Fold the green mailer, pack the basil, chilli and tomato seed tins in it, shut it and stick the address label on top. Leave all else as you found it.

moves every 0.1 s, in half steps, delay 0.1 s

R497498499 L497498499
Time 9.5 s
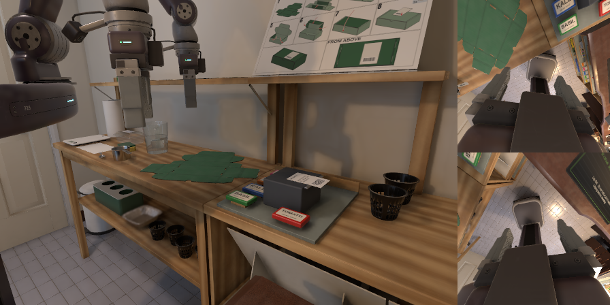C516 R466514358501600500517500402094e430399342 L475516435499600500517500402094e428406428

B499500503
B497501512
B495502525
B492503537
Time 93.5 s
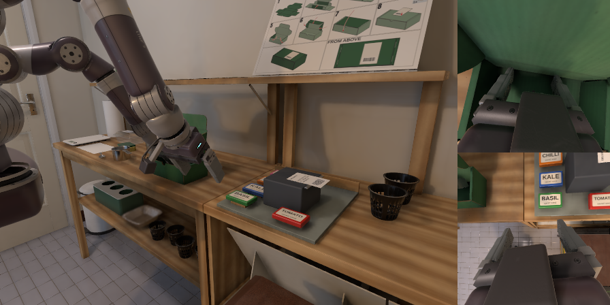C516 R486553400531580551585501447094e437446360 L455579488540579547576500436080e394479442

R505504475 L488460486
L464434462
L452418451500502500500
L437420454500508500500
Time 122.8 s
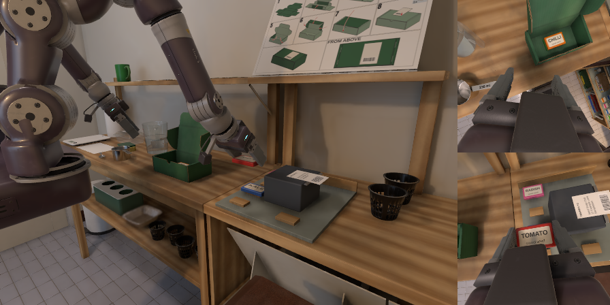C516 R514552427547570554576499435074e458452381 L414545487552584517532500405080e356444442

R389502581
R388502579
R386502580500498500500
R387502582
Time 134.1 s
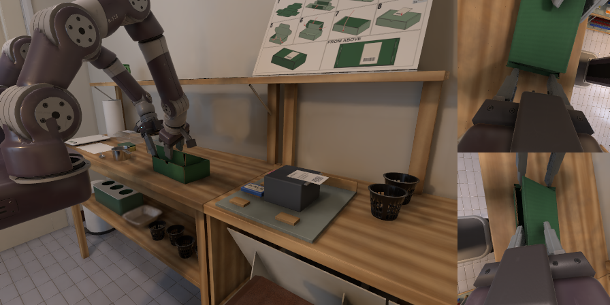C516 R452559475480578559560462570041e445454411 L434568498534589469435499424061e383469477

R493538490486500512500
R495530496492500506500
hold
hold
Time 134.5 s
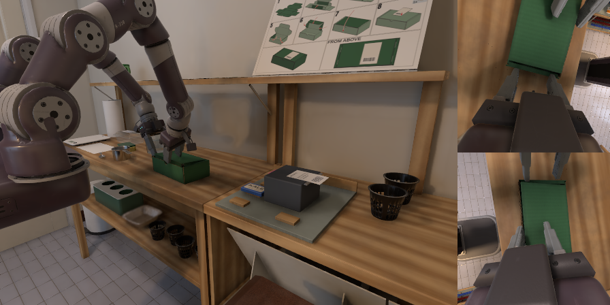C516 R450564473472582551564476573041e448457415 L434568499535589470435500424060e383469477

hold
hold
R496512497493508504500
R496500497489516508500
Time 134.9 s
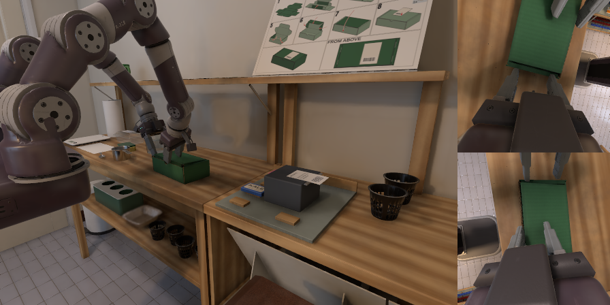C516 R450564473472582550564477573041e448457415 L434568499535589470435499424060e383469477

R495490498486512512500
R491484496485504515500
R486486490489500510500
R483494484495500507500
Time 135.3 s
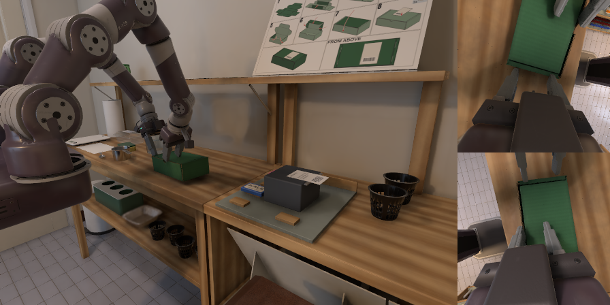C516 R449562472469585543571490570040e448456415 L434568499534589469435499424061e383469477

R486504487 L501504497
R494510492
R498514496
R497514499500498500500
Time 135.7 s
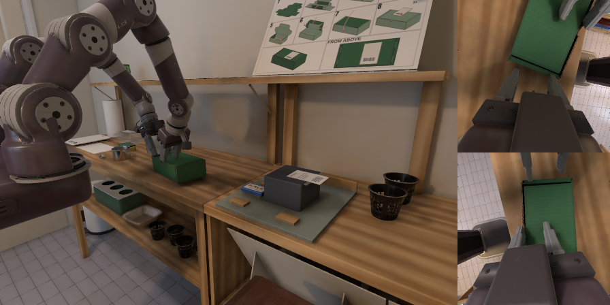C516 R448563470467584543571492570040e448455415 L434568498534589469435499424060e383469477

R496514500
R496514500
R496512500499500498500
hold
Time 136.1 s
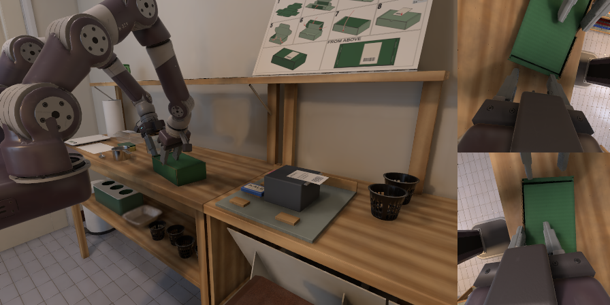C516 R448565470467584543571492570040e448457415 L434568498535589470435499424060e383469477

hold
R496486497501498497500
R501458488504500491500
R518438457515508472500
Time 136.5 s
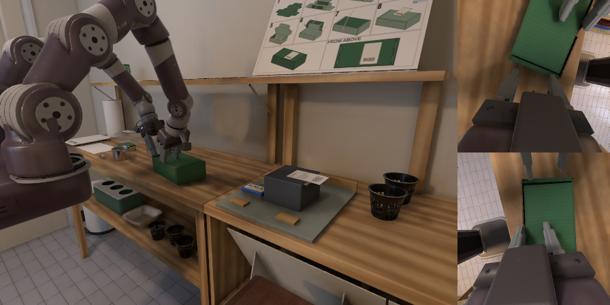C516 R447563470469584543571491569040e448456415 L434568499534589469435498424061e383469477

R534436419522516452500 L500498496
R545442400521518446500 L501472493504500498500
R552452396520518447500 L503454492501502497500
R569468403515516456500e469488415 L517456480496504493500e497490495
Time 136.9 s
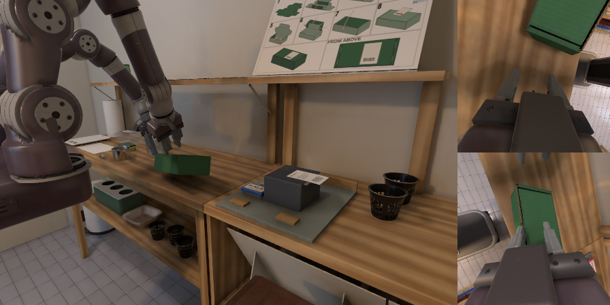C516 R455550454503581558570457557040e437443395 L434565498535589470435500424060e383467476

R592484409510512463500 L533468465492506484500e505488488
R611494419508508471500 L542478455490508481500
R615500422504506478500 L542482451488510481500
R615500422503506480500 L527484466493508486500
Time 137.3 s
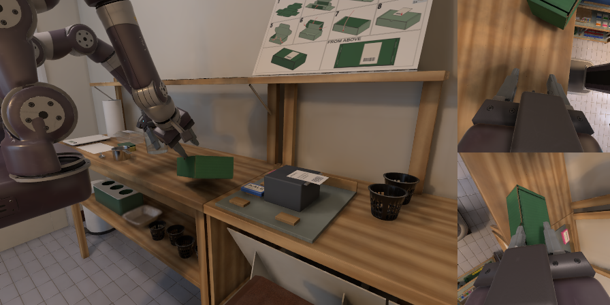C516 R476547435526572564561436547040e435442381 L441558490543583463431503427060e383464473

R616500424503506480500 L510492484
R616500424503506480500
R616502424503506480500
R616502424503506480500
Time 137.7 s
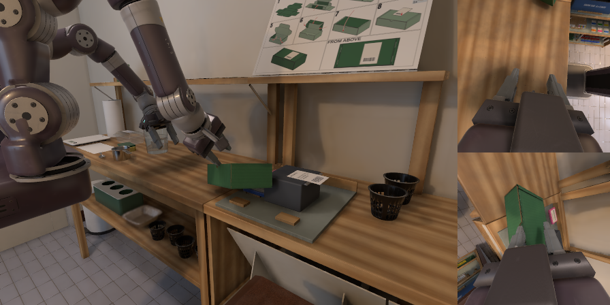C516 R499548418536567565554428544041e448446375 L444557487545580460430504429060e384464472

R632502424504506478500
R636504424503506476500
R635504425503506476500
R626504425504506478500
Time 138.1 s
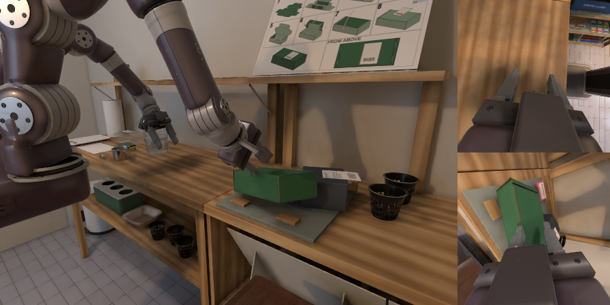C516 R524548402546560565545421541041e461453366 L443557487545580460430504429060e384464472

R620502428502506478500
R603500437501506481500
R581498451503504485500
R553498472502502487500
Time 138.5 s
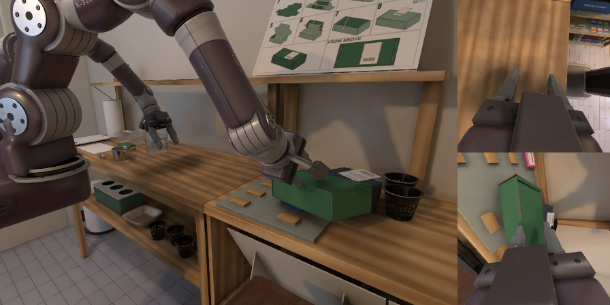C516 R546549387555553565537415538041e473462357 L444557487545580460430504429060e384464472

R527498495
hold
hold
hold
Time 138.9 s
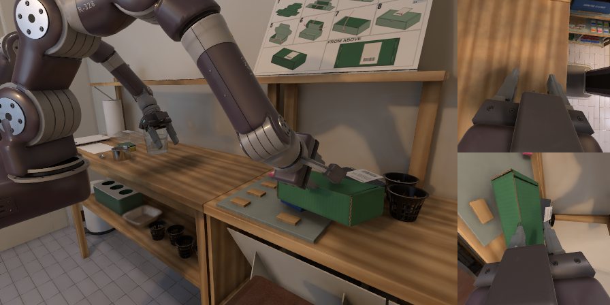C516 R549549384557551564535414538041e475465354 L444557487545580460430504429060e384464472

hold
L501502502
L502504504
hold
hold
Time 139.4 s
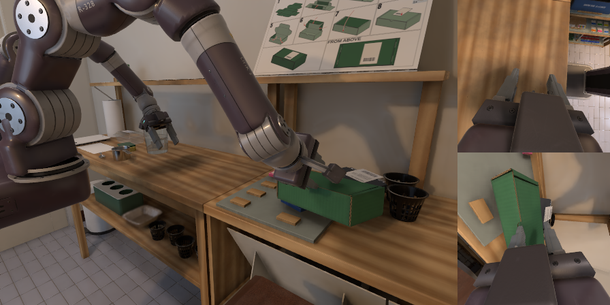C516 R549549384557551564535414538041e475465355 L444557487545580460430504429060e384465472

R506504508 L499500503
R504506507
R503510505
R503512505
